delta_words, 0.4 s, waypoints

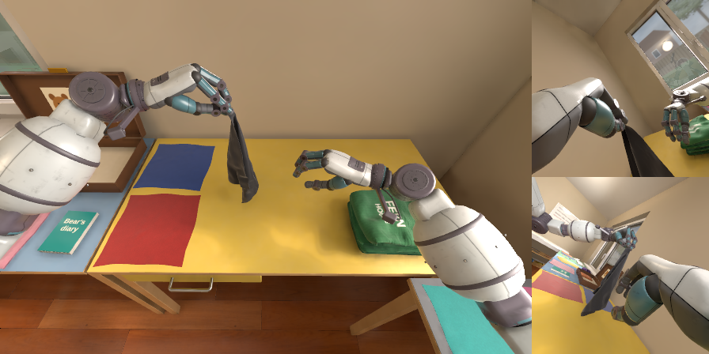R 111 467 418, -66 69 30, -63 -73 27, 30, tips 22 33 153, 30 83 154, 6 83 154. L -98 284 476, 74 63 22, -61 77 -18, 0, tips 18 -54 152, 31 -62 155, 5 -60 153. Base. Head 0 48. Camera 1423, 0 74 67, 100 0 0

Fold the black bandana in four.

R left 5 down 41 near 14 tipaway 1 cw 4 tipleft 3 close 1t500500500i500501500m500501500 L right 2 up 2 ccw 1t507468485i497524489m502509495 B500500500 E501500
